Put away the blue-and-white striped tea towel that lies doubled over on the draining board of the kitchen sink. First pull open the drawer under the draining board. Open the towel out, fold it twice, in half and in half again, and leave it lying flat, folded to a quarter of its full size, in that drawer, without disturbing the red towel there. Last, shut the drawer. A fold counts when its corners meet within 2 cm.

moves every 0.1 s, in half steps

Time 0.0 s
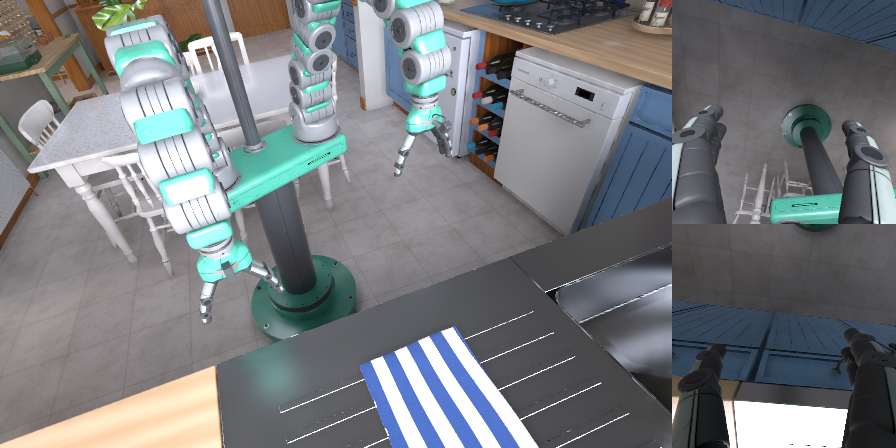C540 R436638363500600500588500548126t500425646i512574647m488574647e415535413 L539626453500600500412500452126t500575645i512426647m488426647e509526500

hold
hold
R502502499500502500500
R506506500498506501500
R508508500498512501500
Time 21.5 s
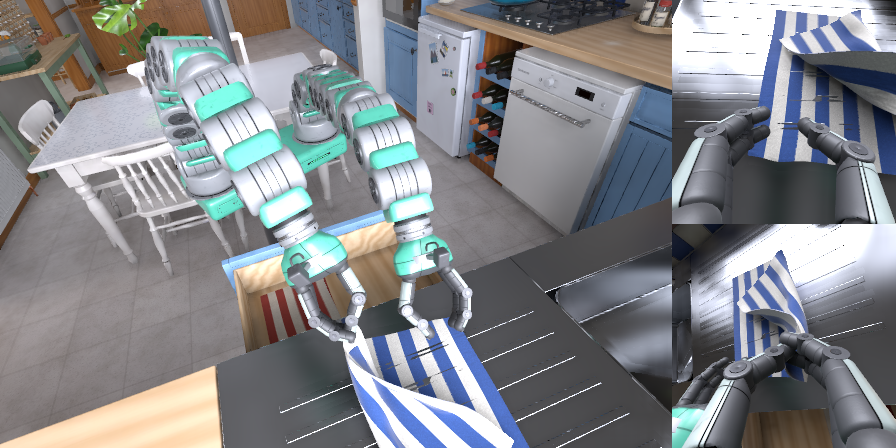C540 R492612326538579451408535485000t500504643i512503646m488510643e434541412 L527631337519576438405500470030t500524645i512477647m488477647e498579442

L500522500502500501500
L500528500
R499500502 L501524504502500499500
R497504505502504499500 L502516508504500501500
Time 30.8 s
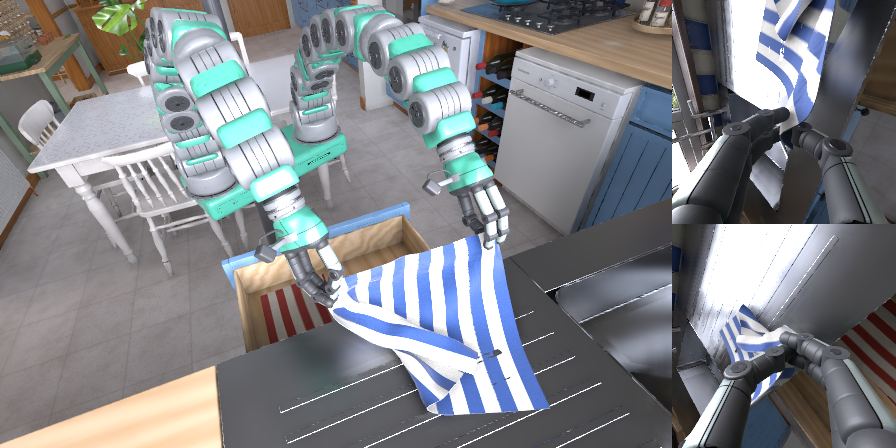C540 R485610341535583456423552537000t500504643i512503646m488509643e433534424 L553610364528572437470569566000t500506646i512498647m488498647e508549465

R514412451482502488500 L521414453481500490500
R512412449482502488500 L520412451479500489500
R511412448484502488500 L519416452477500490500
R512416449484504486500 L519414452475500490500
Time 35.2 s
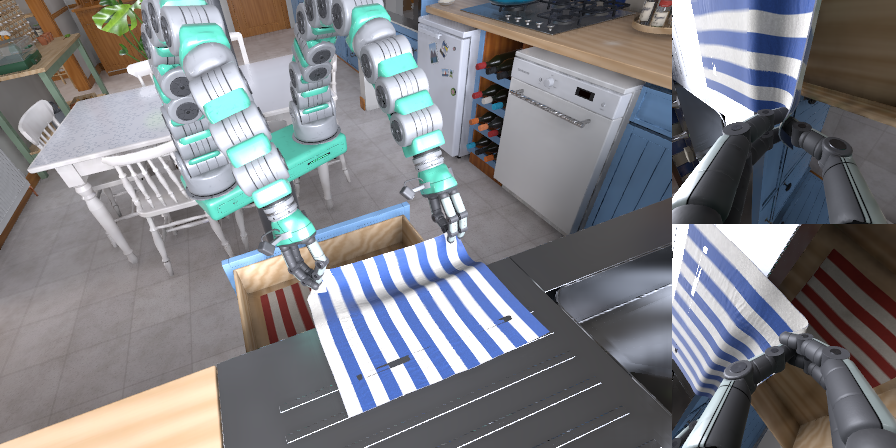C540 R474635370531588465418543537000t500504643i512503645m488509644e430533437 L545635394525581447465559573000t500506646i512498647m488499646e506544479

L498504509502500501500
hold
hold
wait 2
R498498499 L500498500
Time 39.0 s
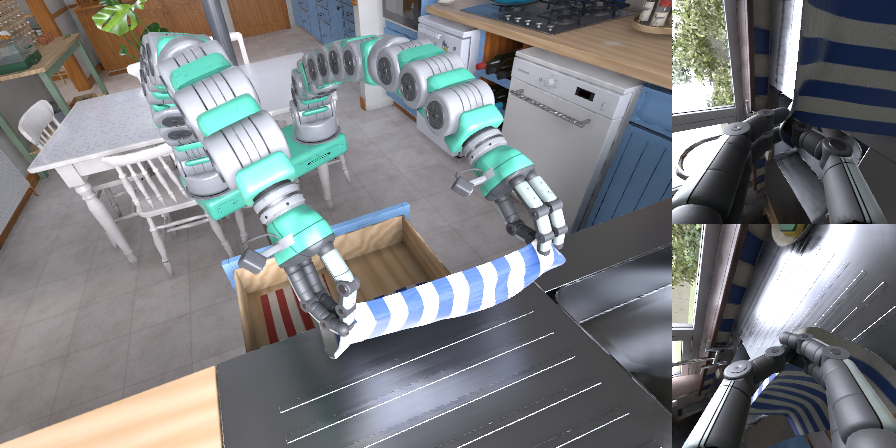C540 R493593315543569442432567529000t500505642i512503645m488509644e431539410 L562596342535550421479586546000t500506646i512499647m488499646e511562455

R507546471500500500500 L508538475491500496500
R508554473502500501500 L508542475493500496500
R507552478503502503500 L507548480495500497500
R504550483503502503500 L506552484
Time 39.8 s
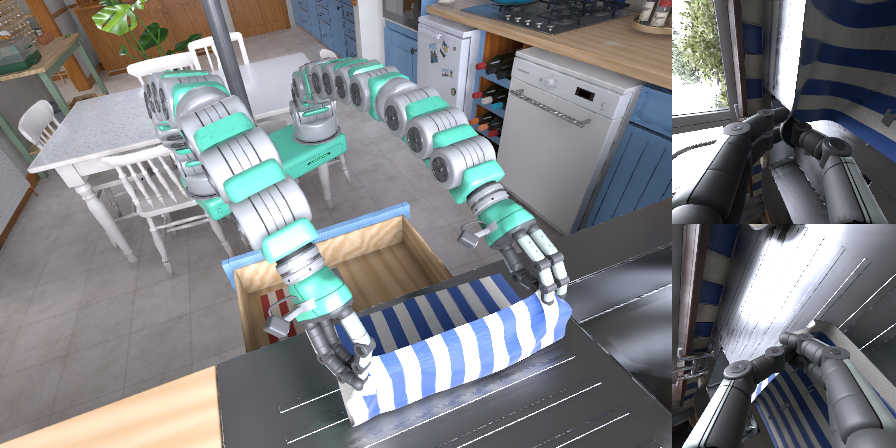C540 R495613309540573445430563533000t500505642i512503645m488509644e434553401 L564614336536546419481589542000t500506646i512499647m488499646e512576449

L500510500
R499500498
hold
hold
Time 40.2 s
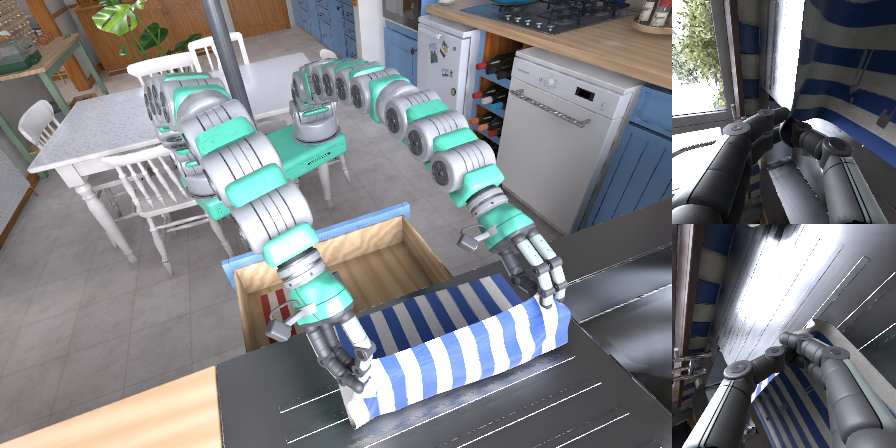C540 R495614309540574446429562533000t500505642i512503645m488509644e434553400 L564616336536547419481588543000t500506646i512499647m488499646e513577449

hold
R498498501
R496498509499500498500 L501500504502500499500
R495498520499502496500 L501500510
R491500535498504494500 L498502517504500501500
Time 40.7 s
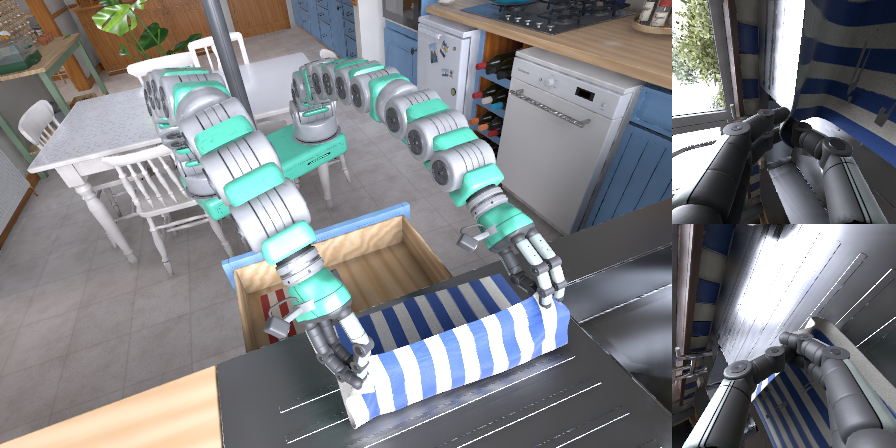C540 R494614311541573445430564533000t500505642i512503645m488509644e434551403 L564616337536547420481588543000t500506646i512499647m488499646e512576450

R486504551498504494500 L496506524507500502500
R480510559501504496500 L493514531512500505500
R481516563503502497500 L492518539512498505500
R483526562509500502500 L489524546514498507500
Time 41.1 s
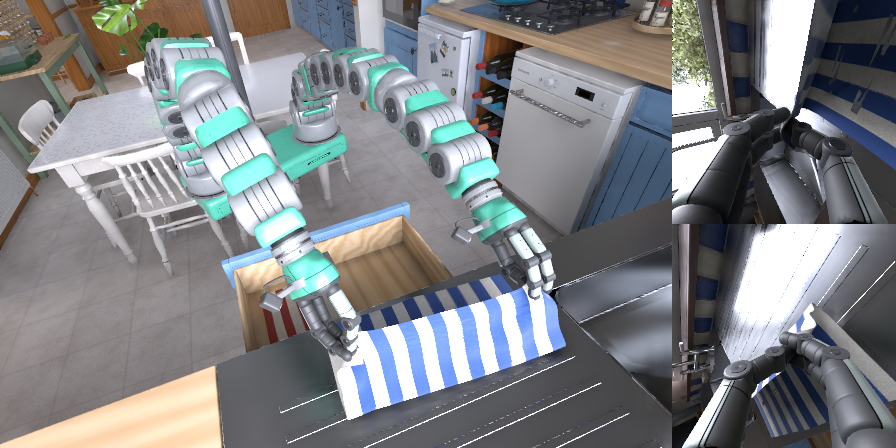C540 R491617323542572444434566535000t500505642i512503645m488509644e433544413 L563618343535553423478585548000t500506646i512499647m488499646e512570453

R484528560510500506500 L489530552516500506500
R485536555511498510500 L489536552518500506500
R486540551511498510500 L490542550518498508500
R486544543513498509500 L491540544516498506500
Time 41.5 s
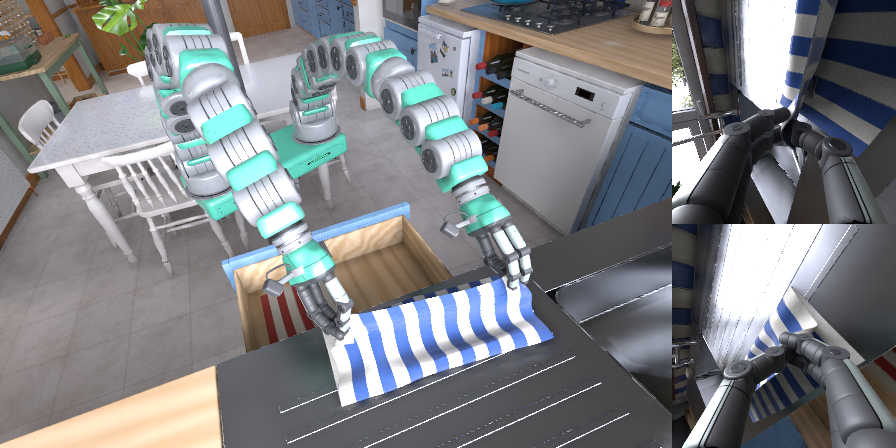C540 R487625335539577450430560539000t500505642i512503645m488509644e434541420 L560626354532563429474578557000t500506646i512499647m488499646e511564458

R491542535510498508500 L493538537514498505500
R492540527508498508500 L493540529512500505500
R494536518508498506500 L495538520510500506500
R494528510507500504500 L497528511
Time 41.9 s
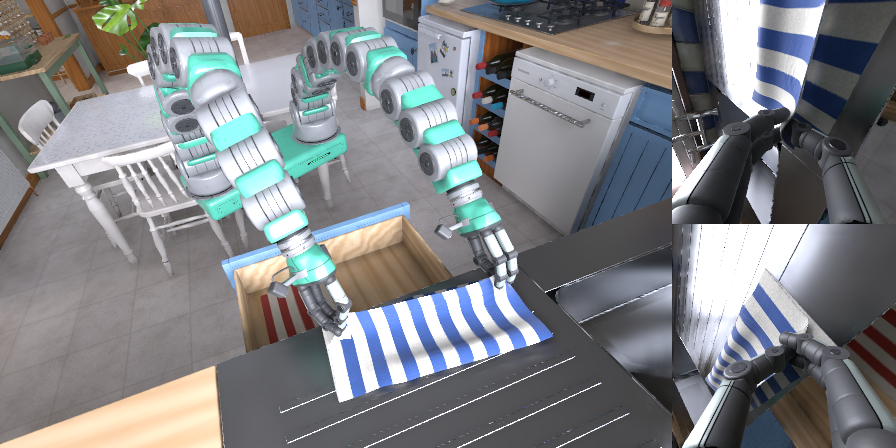C540 R486633342536582456427554541000t500505642i512503645m488509644e436543420 L558634360530569435471572563000t500506646i512499647m488499646e512563459

R495518505 L500518506504500501500
R498508501
hold
L500500500
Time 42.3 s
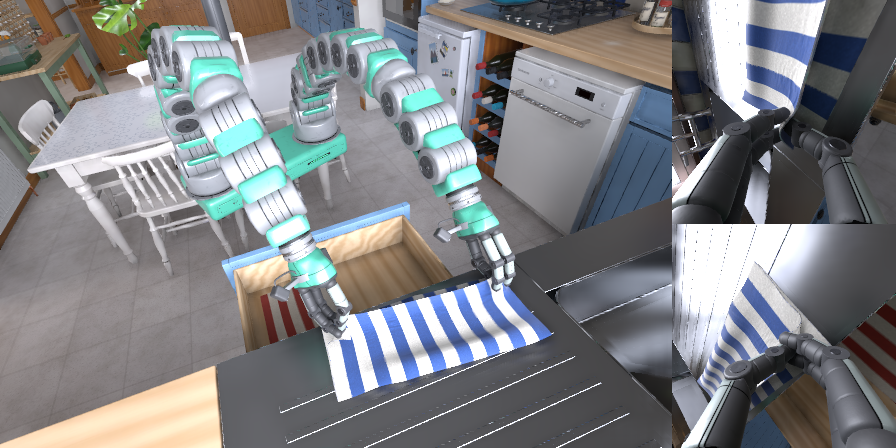C540 R485636343535583457427553543000t500505642i512503645m488509644e436544420 L558636361530571436470571564000t500506646i512499647m488499646e512564459

hold
hold
R498500499499494504500t500515489i500485492m500490496 Lt500476486i500518490m500516491
R498500499496490507500t500502497i500495497m500496499 Lt500491493i500504495m500503496
R499498496494486508500t500486502i500507501m500503502 L502498499t500508499i500488499m500488500
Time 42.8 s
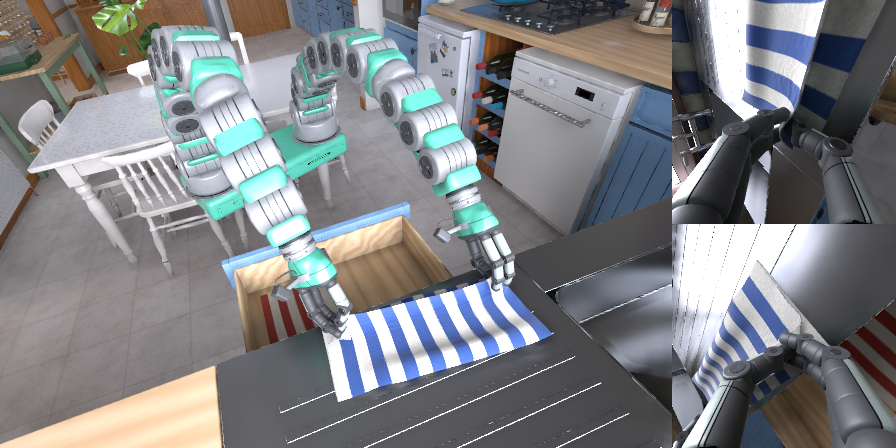C540 R485636343534583457423551538000t500503642i512504645m488508644e436544420 L558636361530571436470571564000t500506645i512498646m488498646e512564459

R499498498492482508500t500482503i500511501m500506503 L502496499t500514500i500482500m500483500
R499498498492478510500t500480503m500509503 L499496498t500516501i500481501m500482501
R499496498491478513500t500485502m500506502 L499496498i500488501m500488501
R498498499491478513500t500495501m500502501 L502496499t500504500i500496500m500496500
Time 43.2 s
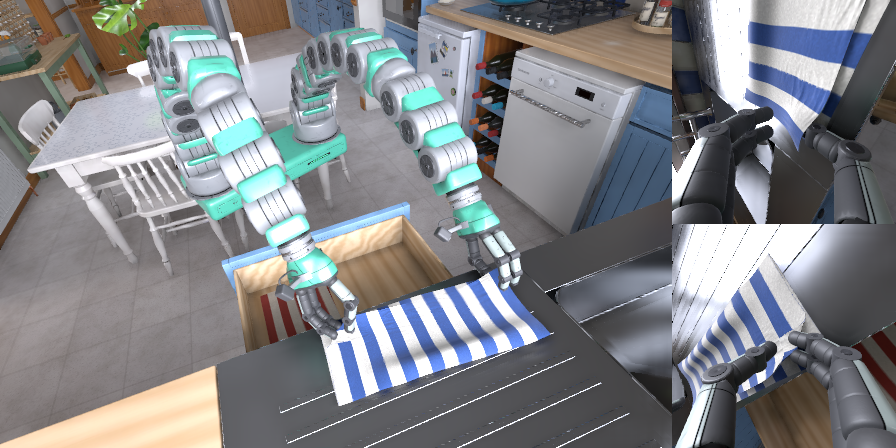C540 R485635343534583457414547522015t500482645i512513646m488515647e435544419 L558635361530571436470571564024t500521645i512480647m488480647e512564459

R492498502491478513500t500501500 L505496503
R485500504491476513500 L511498503t500499500i500501500m500501500
R478500504491476515500 L516498504
R474498503491476515500 L518498506
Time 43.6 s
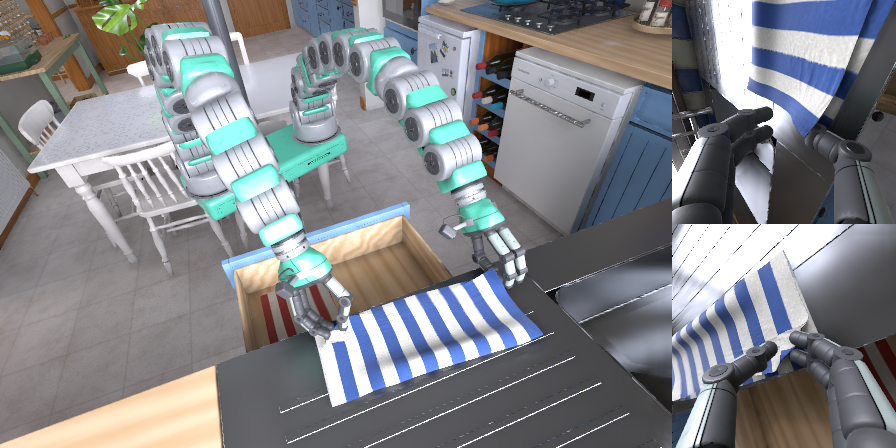C540 R481635343534584457408539504013t500484645i512514646m488514647e433542419 L561634362530571436470571564023t500521645i512480646m488481646e513564460

R474498503491476515500m500501500 L520498505
R471500501493480514500 L522498505
R470500497495484512500 L522500507
R470500497494488510500 L525500508
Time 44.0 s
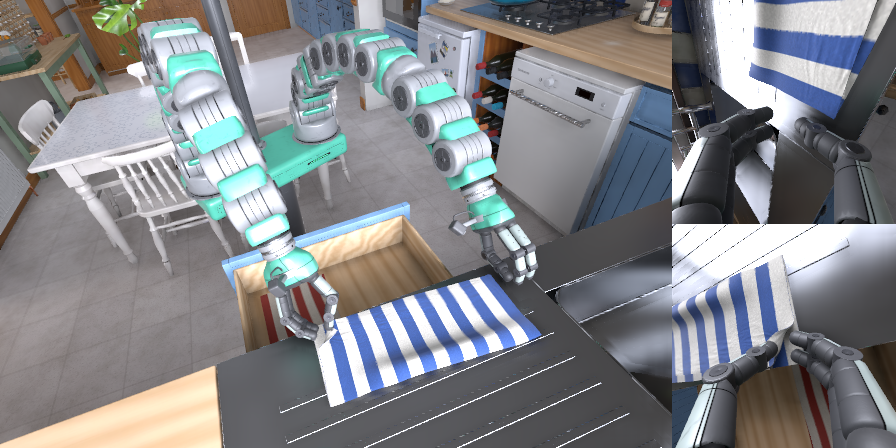C540 R475635343532585458405530488013t500484645i512514646m488515647e429541419 L565634363530571436470571564023t500521645i512480646m488481647e516564461

R470500497494488510500 L524500506
R470500495496488509500 L524498506
R470498495496490509500 L522494507
R475484492495494505500 L520482507
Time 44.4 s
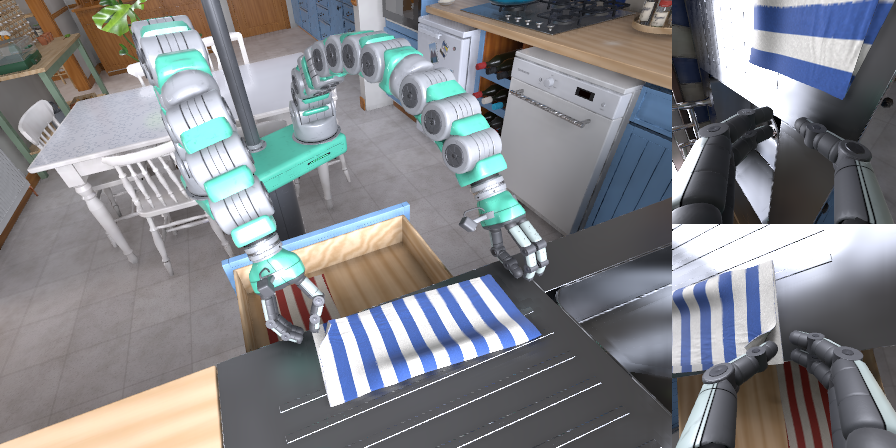C540 R469634342530585457405523480013t500484645i512514646m488515647e425539419 L570633364530571436471570565023t500521645i512480646m488481647e520565462

R482472486494498502500 L518470506
R488470487496500499500 L513468503
R493476489496502499500 L509474502
R498486494498502499500 L504486501
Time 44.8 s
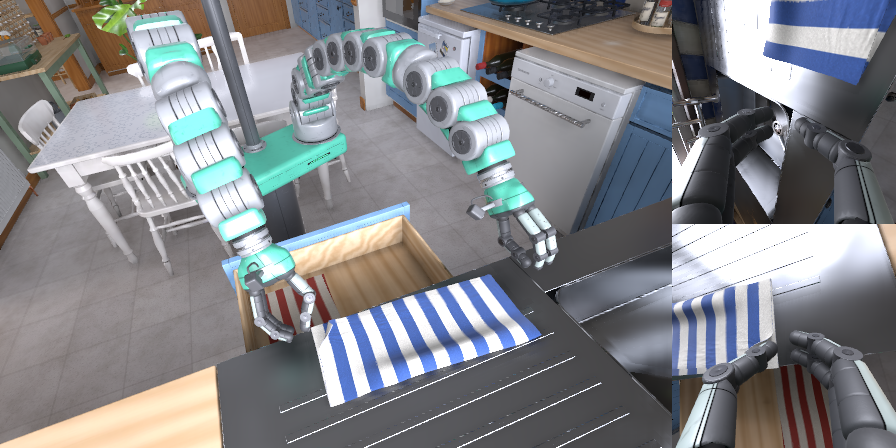C540 R466629340530583454405523479013t500484645i512514646m488515647e422537419 L573627365530571436470571564023t500521645i512480646m488481647e521563463

hold
hold
hold
R513496503499494502500m500499500 L494498493496490509500t500498500i500502500m500503500
R531490507500486506500t500503499i500498499m500497499 L488492485492480518500t500496500i500505500m500505500
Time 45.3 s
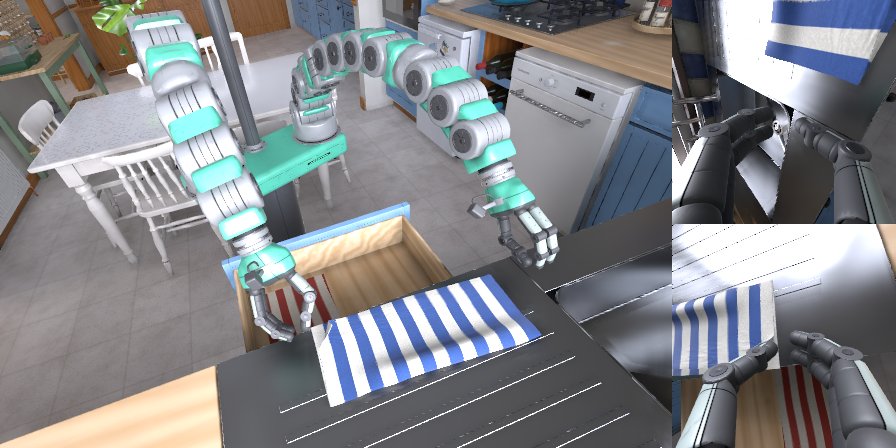C540 R468629340531583454405523478013t500484645i512514646m488515647e423537420 L572627365530571436467571563022t500520645i512481646m488481647e521563462

R552484511499476511500t500502500i500499500m500498500 L480486472487466528500e476516477
R569480513497470513500t500503499i500498499m500497499 L476482463481456538500t500496500i500505500m500504500e468522471
R578484515497466513500t500506498i500495499m500495498 L472482458478450543500i500502499m500502499
R583488516497466513500t500499501i500500501m500501500 L471490458479450545500t500491497i500507498m500507498
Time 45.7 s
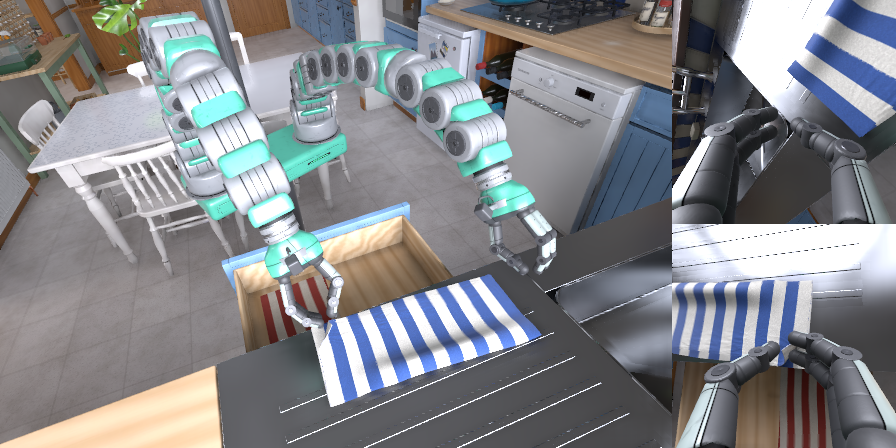C540 R481625343532585459410513458007t500488644i512512646m488511646e431537420 L568624358530571436434564539012t500516645i512486646m488486646e515567457

R585494517499472513500t500498501i500501501m500501501 L468496457477450545500t500499500i500501500m500501500
R589504518499476513500 L467506453473452548500t500494498i500505499m500505499
R591512518501480510500 L469518452473452548500t500503501i500498501m500498501
R592520520502482508500 L467518453473454546500t500502501
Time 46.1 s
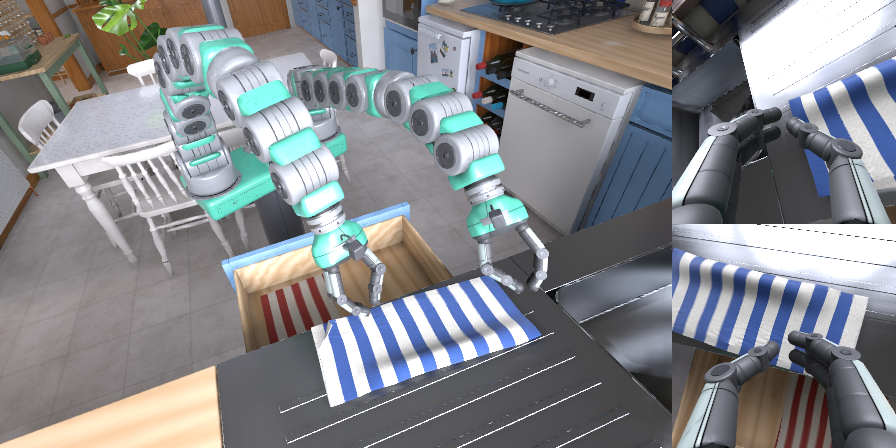C540 R500625347531588464418505442009t500486645i512512647m488513647e443542420 L562624348529569434408539500004t500511644i512489645m488490646e509579449

R592520520500484508500 L465524453473454546500t500503502
R587518517500484508500 L472520456472456544500
R568518515502488506500 L476518465478466535500
R548508510501492504500 L483510475484476525500
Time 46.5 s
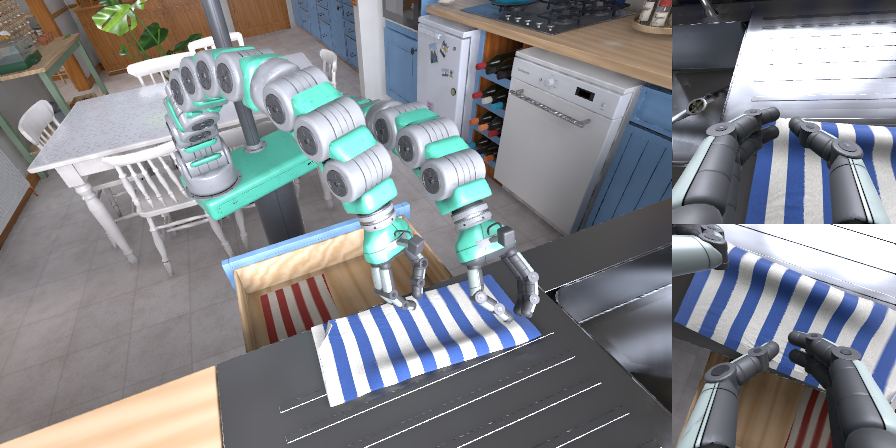C540 R518629351529590468425501434010t500486645i512513647m488513647e456550418 L555628339529565430406507467009t500514646i512487646m488487646e505592443

R522508505501496502500 L491508488493488514500
hold
L499498498
L500500500
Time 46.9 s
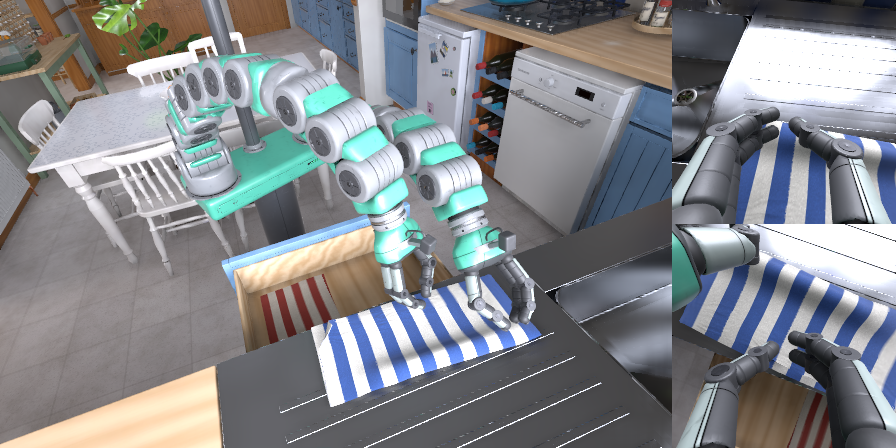C540 R521630352528591469426500432010t500486645i512513647m488513647e458552418 L554629337529565429408500462009t500514646i512487646m488487646e505594442

hold
hold
R500510500 L500510500
R499522498 L500522500
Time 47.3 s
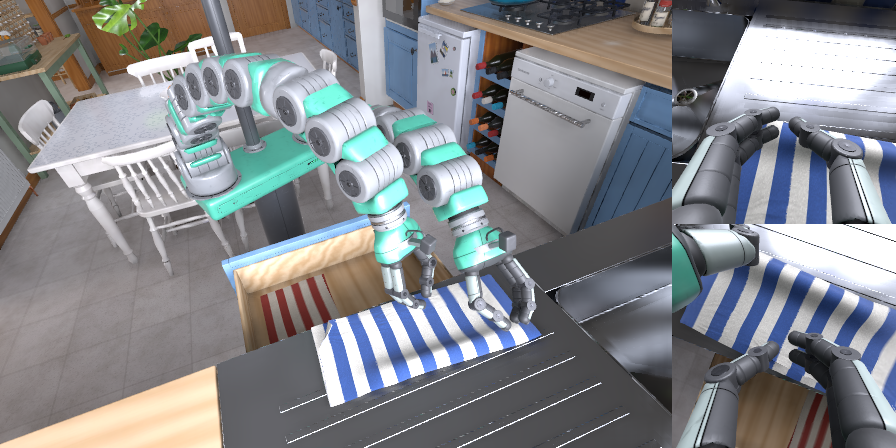C540 R521631352529591469426500432010t500486645i512513647m488513647e458553418 L554630337529565429408500462009t500514646i512487646m488487646e504594442

R500530500 L500530500
R500530500 L499530498
R500522500 L500522500
R498512501 L500512500
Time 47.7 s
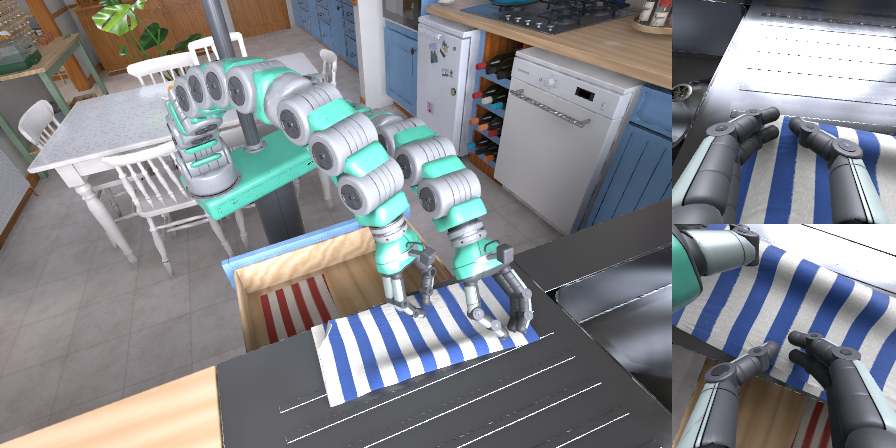C540 R521636352529591469426500432009t500486645i512513647m488512647e458555417 L554636337529565429407500462009t500514646i512487646m488487646e504595442

R497506497m500501500 L498504501
R494506491 L497502503
R484506477500504500500 L491502506504500501500
R473504461499506498500m500504502 L486502510509500504500
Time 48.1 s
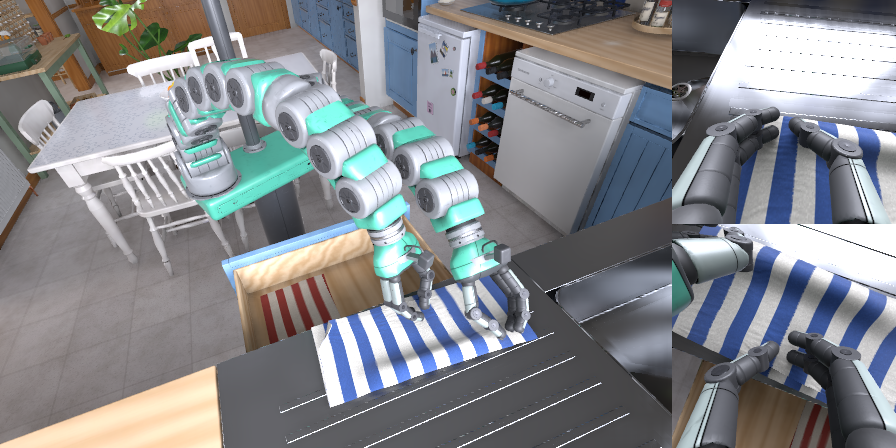C540 R520637350529591469426500433008t500486645i512513647m488510645e458556416 L553636337529565430407500462009t500514646i512487646m488487646e503594442

R470504448498508499500m500505502 L478502512512502505500
R470504440497508497500 L475502517514502505500
R475504436495508497500m500506503 L472500520516502506500m500499501
R481504435495508497500m500506502 L469502525518502508500
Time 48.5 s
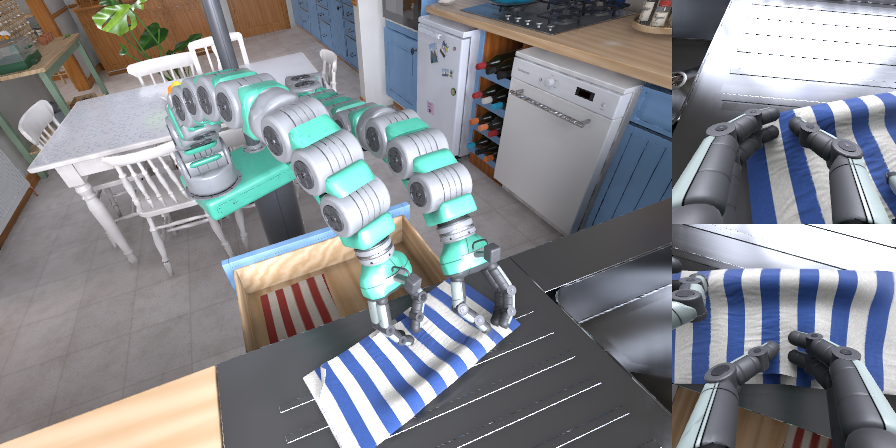C540 R514636337528589465422500437009t500486645i512513647m488512646e454559408 L548636341525573436407500463009t500514646i512487646m488487646e501591442

R494506436495506495500m500505502e487542458 L465502532520504507500e489482499
R505504439492504494500 L456502536521504509500
R517506452492502494500 L455502543520504507500
R528506464493500496500m500504502 L457502548518502506500
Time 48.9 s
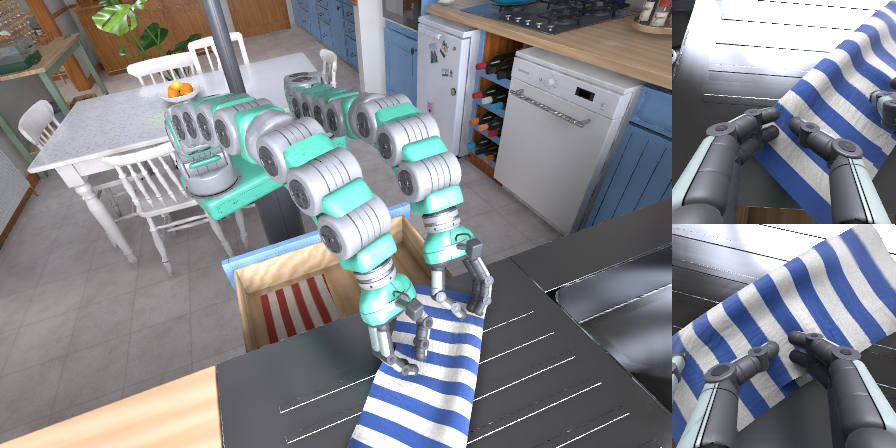C540 R515636325530587460420500440010t500486645i512513647m488513646e453567401 L539636349520582446406500466009t500514646i512487646m488487647e497584443

R539506482495498495500 L455502551516502506500
R545506497497496495500 L455502551514504505500
R536506505497496497500 L465504542509502504500
R529506507 L473502530507502502500
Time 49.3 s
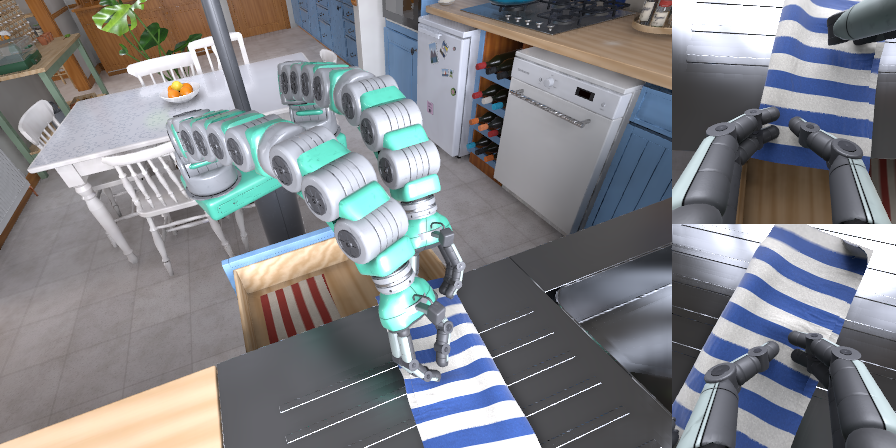C540 R522636323533585458421500438011t500486645i512513647m488515647e457574399 L530637359516587453405500468009t500514646i512487646m488488646e492571449

R518506506m500501501 L488502516
R507508502500498500500m500500501
Lm500498501
Rm500499500 L500502500501500502500
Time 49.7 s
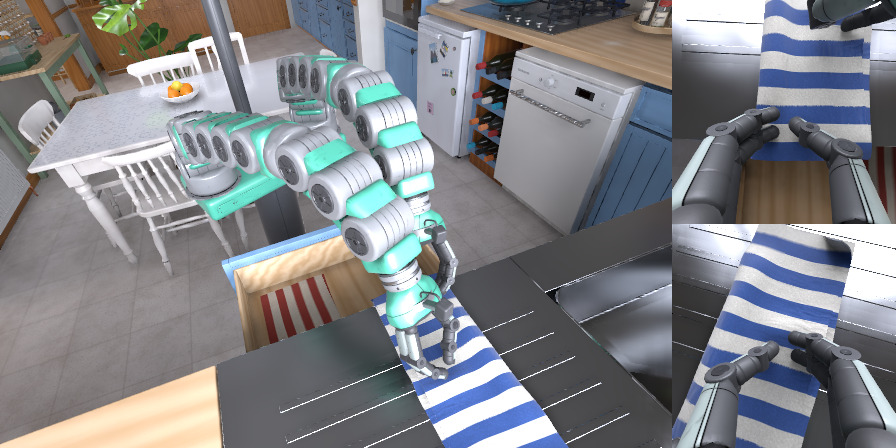C540 R524636324533584458422499437011t500486645i512513647m488515648e458575399 L528637361516587454405501468009t500514646i512487646m488488646e492569450

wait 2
Rm500499500
Lm500498501
Rt500499500i500501500m500501500 Lt500501500i500499500m500497501
R501502502t500493500i500507500m500507500 L502498499500500500500t500507500i500493501m500490501
R501496502500496500500t500488500i500513500m500515499 L502492501499504498500t500512499i500488500m500483500
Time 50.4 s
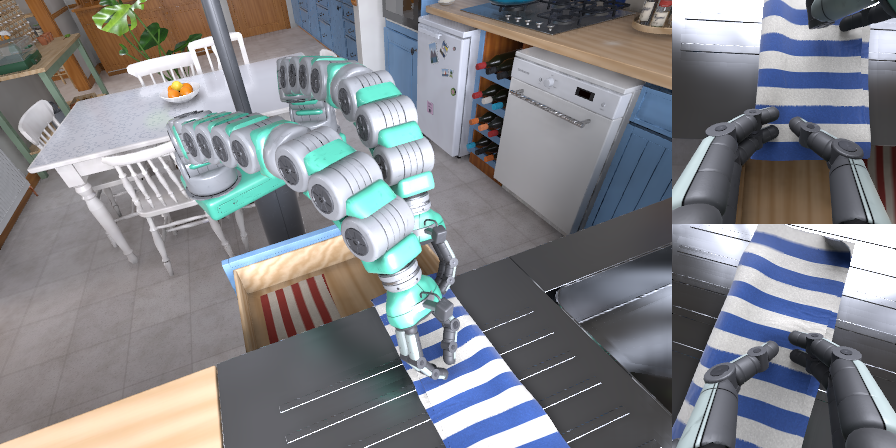C540 R525636324533584458422500437013t500484645i512514647m488514647e458575399 L528637361515588455405500468013t500515646i512486646m488486647e492569450

R496486509495490503500t500484500i500517500m500522499 L505484503498510494500t500516500i500484500m500476499
R488480518491482506500t500482500i500519500m500520499 L506476507499518490500t500518500i500482500m500479499
R480478534487474507500t500481500i500519500m500517500e472444534 L507478513500526484500t500518500i500481500m500484499
R470486545486470508500t500483500i500517500m500514500e466438546 L510486516499532480500t500517500i500482500m500487500
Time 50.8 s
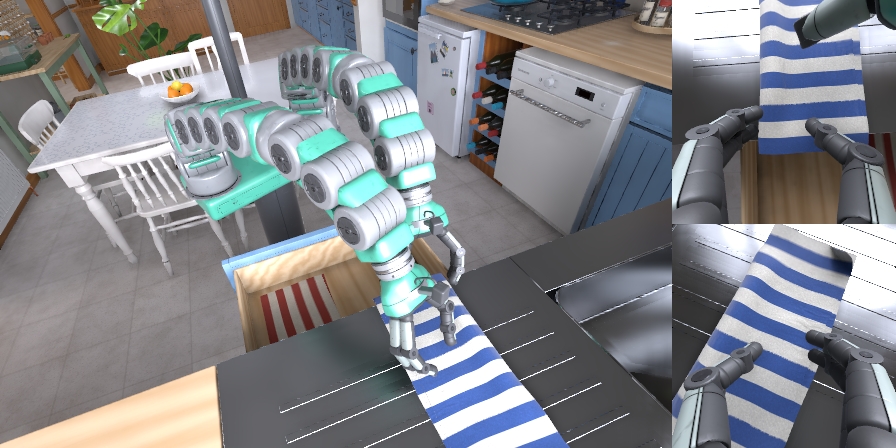C540 R523633327535583457429494430049t500467646i512532647m488535646e454567403 L529633362516587453403506478049t500533646i512469647m488464646e493563454

R464492553484466510500 L511492518499536480500t500512500m500492500
R461496556483464513500m500505500 L514494521498538478500
R457498557483464513500 L512502524498538478500
R455498559483464513500 L515500525498538476500
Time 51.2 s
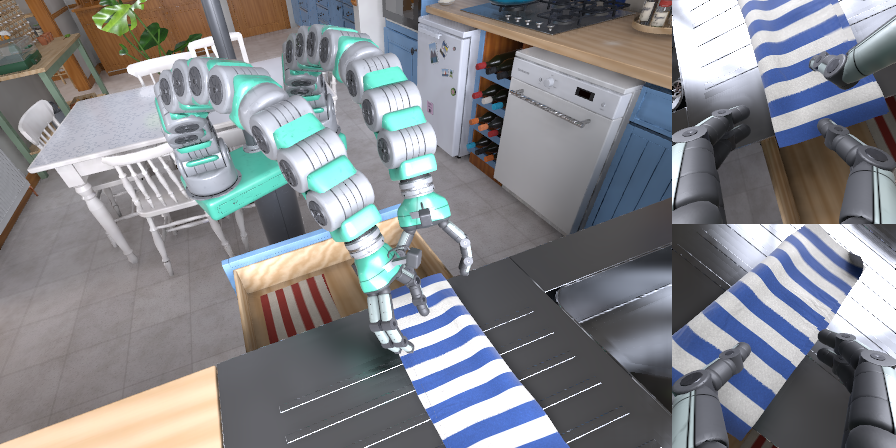C540 R514631339540580456452477415075t500454646i512545647m488545646e450554417 L532632367517583447403524507075t500547646i512455647m488454646e498557461

R456498561481462513500 L517500525500540475500
R457502565479460514500 L515502525500542475500
R456502569479456516500 L515502525499546473500
R462510568480454518500 L512508522499548471500
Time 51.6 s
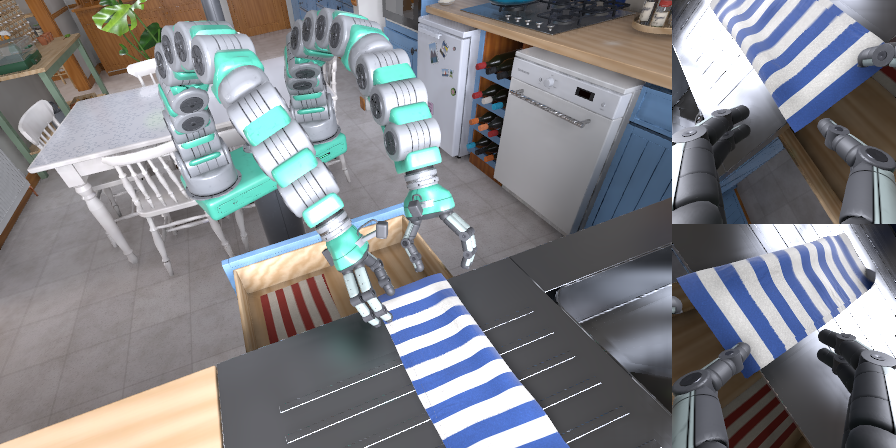C540 R504632353546577456481461410075t500453646i512545647m488546646e442543427 L535632372515580442417542536076t500547646i512454647m488454646e504553468

R479520553479456516500 L504522514499546473500
R497536536481460515500 L494532502498542476500
R511540518483466513500 L486540493499534480500
R520542505486472510500 L483542490500528484500
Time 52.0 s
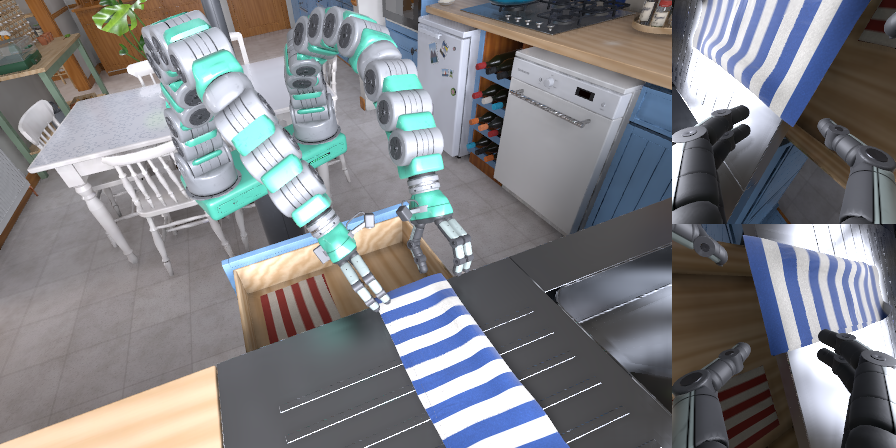C540 R502637361551576459511447416075t500453646i512545647m488546646e434543425 L534638373511577437440555558076t500547646i512454647m488454646e508557471

R518534499491482506500 L485534489501520487500
R512522499495488503500 L490522492500512492500
R506510500 L495510495499506496500
R502504501
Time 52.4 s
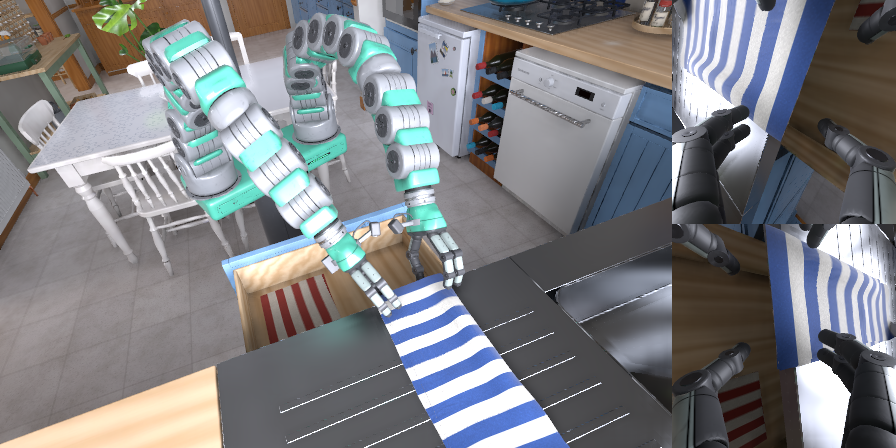C540 R505642361553575461521443420075t500453646i512545647m488546646e434548421 L532643371509577436450559564076t500547646i512454647m488454646e508561469

hold
hold
R504500491t500503500i500497500m500497500 L508500490t500497500i500503500m500503500
R510500483t500505500i500495500m500495500 L514502482t500495500i500505500m500505500
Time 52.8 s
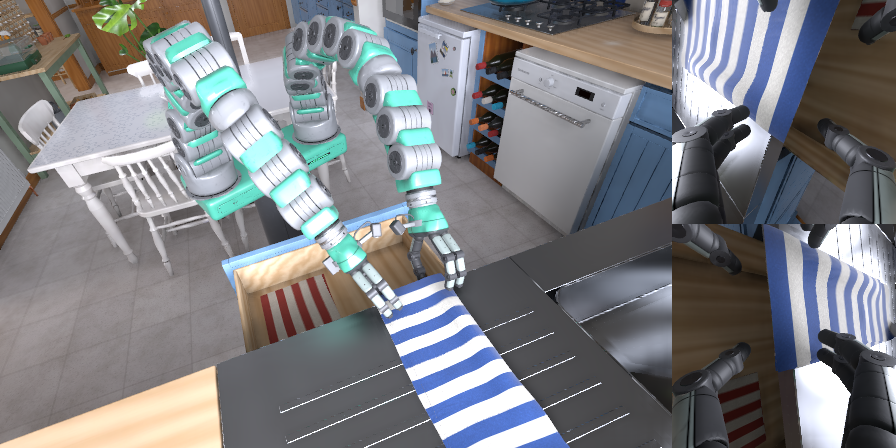C540 R506643360553575461521443420073t500454646i512544647m488545646e435548421 L533643370509577437450559564074t500546646i512455647m488455646e508562469

R511500479t500505500m500495500 L513500480m500505500
R507496480t500505500i500495500m500495500 L512496482t500496500i500505500m500505500
R505494480t500505500i500495500m500495500 L506498484t500496500i500505500m500505500
R506494484t500505500i500495500m500495500 L504498484t500495500i500505500m500505500
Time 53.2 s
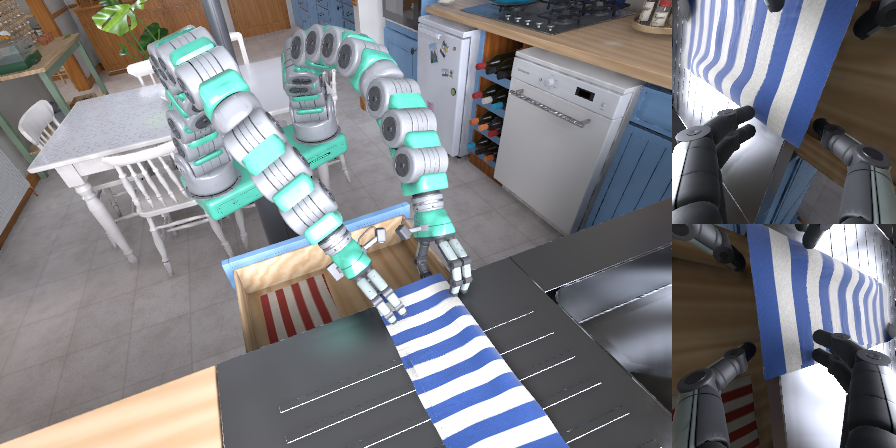C540 R507642356553575461521444420061t500461646i512539647m488539646e437549419 L534643366509577437450559564062t500541646i512461647m488461646e507565465

R504496491t500505500i500495500m500495500 L503496489t500495500i500505500m500505500
R500498500t500505500i500495500m500495500 L501494498t500495500i500505500m500505500
R499498504t500505500i500495500m500495500 L499494504t500495500i500505500m500505500
R498496507t500505500i500495500m500495500 L500494506t500495500i500505500m500505500
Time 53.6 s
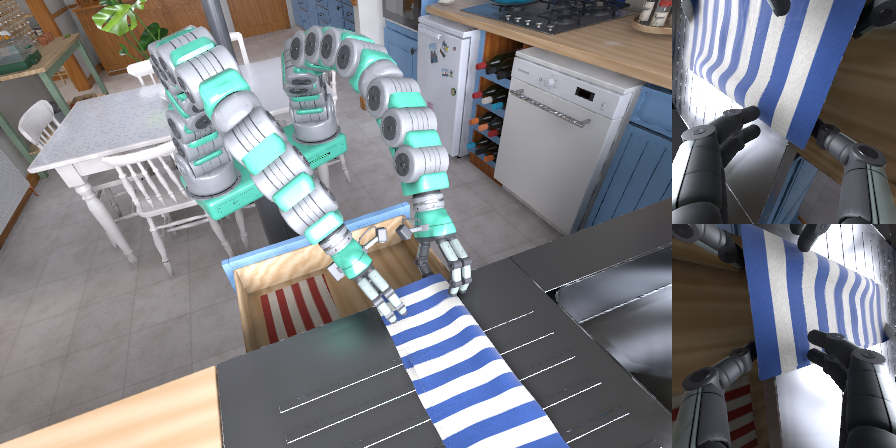C540 R508641356553575461521443420050t500466646i512533647m488533646e437549418 L535642366509577436450559564051t500535646i512467647m488466646e506565464

R498496507t500505500i500495500m500495500 L499494504t500495500i500505500m500505500
R499496504t500505500i500495500m500495500 L499496504t500495500i500505500m500505500
R499494504t500505500i500495500m500495500 L499496504t500495500i500505500m500505500
R497494505t500505500i500495500m500495500 L497496505t500494500i500505500m500505500
